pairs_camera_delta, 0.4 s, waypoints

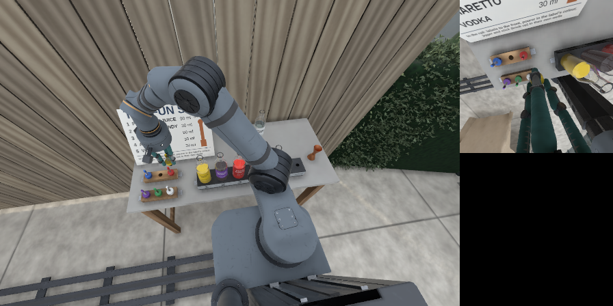R -257 31 740, -2 53 85, 78 -52 35, 30. Camera 839, 0 -54 -84

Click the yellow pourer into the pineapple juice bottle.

position x=+80 y=-29 z=-58 rotation rx=-0.4 ry=+0.6 rz=-0.4 grip=-11
